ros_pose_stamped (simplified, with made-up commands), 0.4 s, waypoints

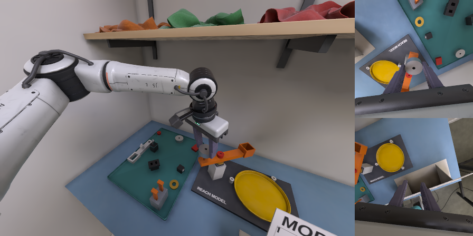R 335 -299 323, 0 0 -100, -65 -76 1, 40. L 479 27 200, 20 -14 -97, 57 82 0, 51. Base. Camera 155 29 530, 80 27 -54, 32 -95 0
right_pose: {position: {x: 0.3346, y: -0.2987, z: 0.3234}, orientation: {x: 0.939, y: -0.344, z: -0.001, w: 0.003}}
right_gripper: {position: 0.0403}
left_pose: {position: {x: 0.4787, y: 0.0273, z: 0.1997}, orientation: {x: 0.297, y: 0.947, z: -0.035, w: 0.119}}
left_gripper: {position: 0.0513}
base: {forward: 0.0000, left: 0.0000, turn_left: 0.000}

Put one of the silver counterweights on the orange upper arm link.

right_pose: {position: {x: 0.3342, y: -0.2985, z: 0.3233}, orientation: {x: 0.939, y: -0.344, z: -0.001, w: 0.003}}
left_pose: {position: {x: 0.4789, y: 0.0270, z: 0.1716}, orientation: {x: 0.297, y: 0.947, z: -0.037, w: 0.116}}
left_gripper: {position: 0.0412}
base: {forward: -0.0001, left: 0.0000, turn_left: 0.000}
